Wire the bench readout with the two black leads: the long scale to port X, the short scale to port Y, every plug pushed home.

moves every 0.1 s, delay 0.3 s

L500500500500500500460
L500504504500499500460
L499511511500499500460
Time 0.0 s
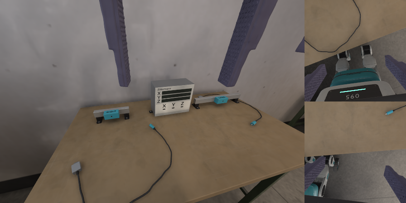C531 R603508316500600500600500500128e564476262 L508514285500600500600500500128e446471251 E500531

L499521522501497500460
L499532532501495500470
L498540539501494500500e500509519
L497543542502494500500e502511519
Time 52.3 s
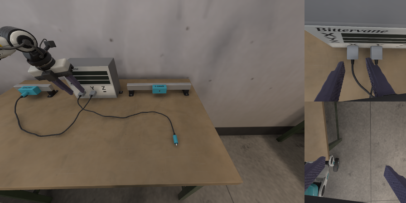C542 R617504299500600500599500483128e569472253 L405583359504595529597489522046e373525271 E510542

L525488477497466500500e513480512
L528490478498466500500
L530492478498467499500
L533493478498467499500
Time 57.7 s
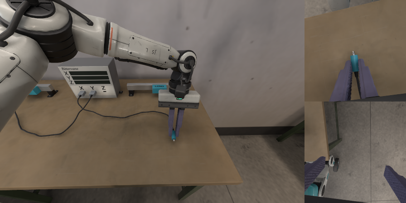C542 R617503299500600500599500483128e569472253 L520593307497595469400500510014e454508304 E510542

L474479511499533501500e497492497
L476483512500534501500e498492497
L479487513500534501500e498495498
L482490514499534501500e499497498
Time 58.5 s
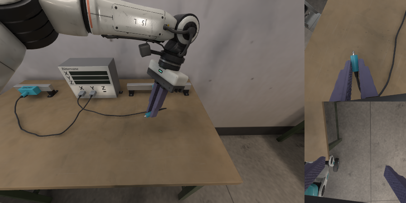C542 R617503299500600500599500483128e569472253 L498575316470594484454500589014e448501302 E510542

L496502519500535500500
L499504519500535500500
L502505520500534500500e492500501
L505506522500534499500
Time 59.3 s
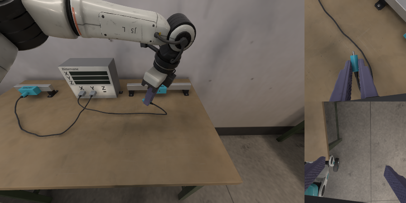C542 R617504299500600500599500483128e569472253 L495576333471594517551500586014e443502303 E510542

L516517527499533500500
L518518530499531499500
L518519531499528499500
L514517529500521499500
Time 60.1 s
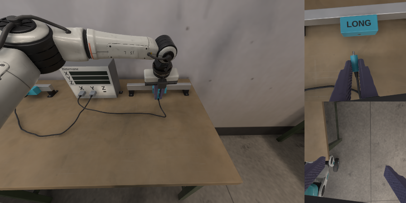C542 R617504299500600500599500483128e569472253 L508590358498595530600500508014e440516309 E510542

L500500501
hold
hold
hold
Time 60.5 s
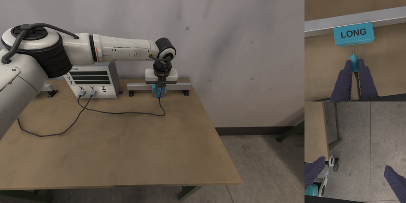C542 R617504299500600500599500483128e569472253 L509592362499595531600500502014e442519309 E510542

hold
L501500500
L502501502
L503501504499501499500
L504500504
L503500505
L502500505
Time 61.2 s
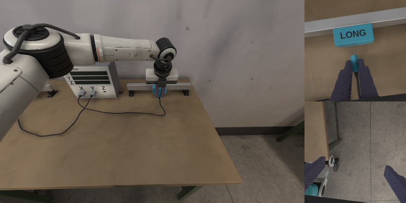C542 R617504299500600500599500483128e569472253 L510593363499595531600500502014e443519309 E510542

L501500506
L500500506
L500500505
L500500505
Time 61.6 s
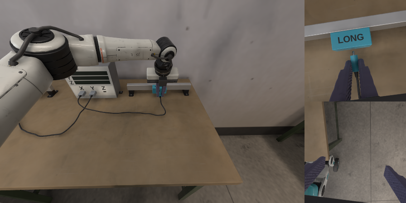C542 R617504299500600500599500483128e569472253 L511593365500595530600500502014e445521310 E510542

L500500506
L500500507
L500500509
L500500510
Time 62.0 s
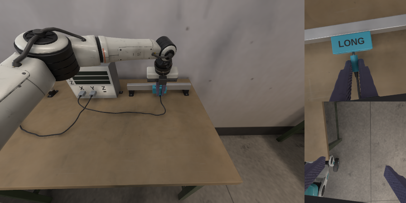C542 R617504299500600500599500483128e569472253 L511593367500596530600500502014e446521310 E510542

L500500511
L500500513
hold
hold
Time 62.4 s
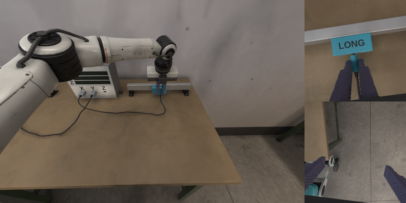C542 R617503299500600500599500483128e569472253 L511593368500596528600500502014e447522310 E510542

hold
L500500503
L500501498
L500500497
hold
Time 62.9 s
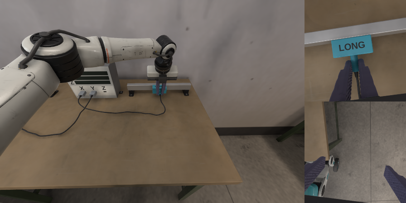C542 R617503299500600500599500483128e569472253 L511593369499596528600500502014e448522310 E510542

hold
L500499500500500500500
hold
hold
hold
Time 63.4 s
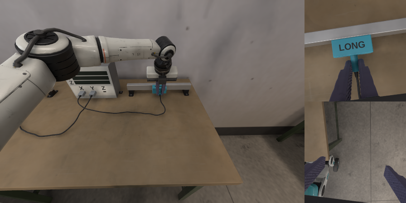C542 R617504299500600500599500483128e569472253 L510593368500595531600499502014e446522310 E510542

L500500499500500500520
hold
hold
hold
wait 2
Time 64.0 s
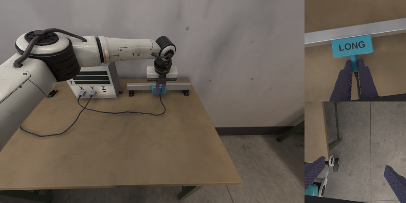C542 R617504299500600500599500483128e569472253 L511593369500595531600499502014e446522310 E510542

L500497499
L500489495
L501478490
L501465484
L500456479
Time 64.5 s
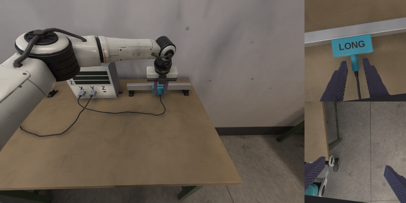C542 R617504299500600500599500483128e569472253 L511592368500595531600499502034e446521310 E510542

L500452476
L501453472
L501455469
L500469472
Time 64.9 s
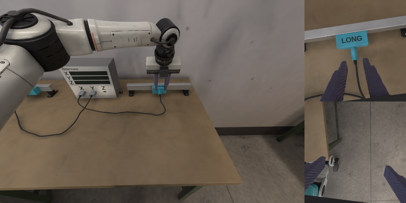C542 R617504299500600500599500483128e569472253 L511580363500595531600499502034e443513308 E510542

L500499481
L500519491
L500520498
L500511501
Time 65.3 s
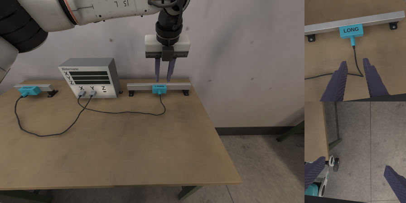C542 R617504299500600500599500483128e569472253 L511560350501595531600499502034e440503304 E510542

hold
hold
hold
hold
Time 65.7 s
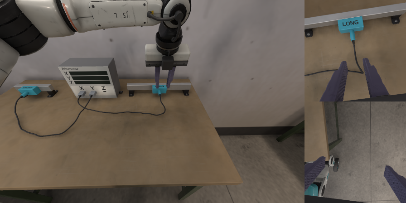C542 R617504299500600500599500483128e569472253 L511566347500595531600499502034e439505305 E510542

hold
L501501501
hold
hold
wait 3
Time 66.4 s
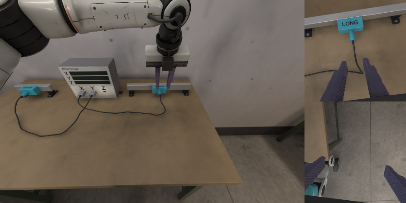C542 R617504299500600500599500483128e569472253 L511566347500595531600499502034e439506305 E510542

hold
hold
hold
hold
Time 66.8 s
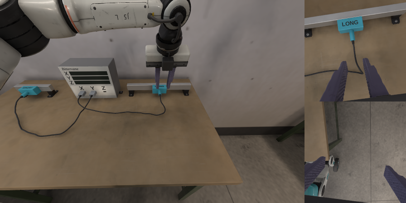C542 R617504299500600500599500483128e569472253 L511566347500595531600499502034e439506305 E510542

hold
hold
hold
hold
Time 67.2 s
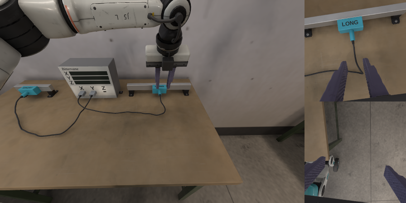C542 R617504299500600500599500483128e569472253 L511566347500595531600499502034e439506305 E510542

done
